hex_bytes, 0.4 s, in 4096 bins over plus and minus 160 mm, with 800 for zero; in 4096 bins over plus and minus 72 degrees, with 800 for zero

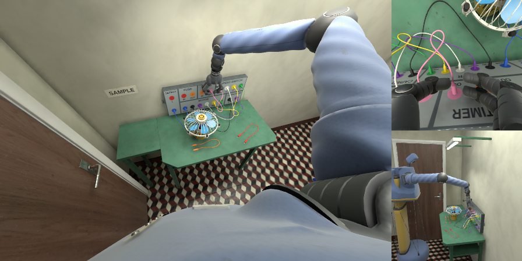R 120 631 841, -4 99 16, -99 -2 -11, 22, tips 0 -23 159, 15 21 160, -15 23 161. Base. Head -12 53. Camera 854, 0 80 60, 100 0 0

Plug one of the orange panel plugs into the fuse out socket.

BF09D16FE8117F2851DC3800800800800800800800800800800800800800800
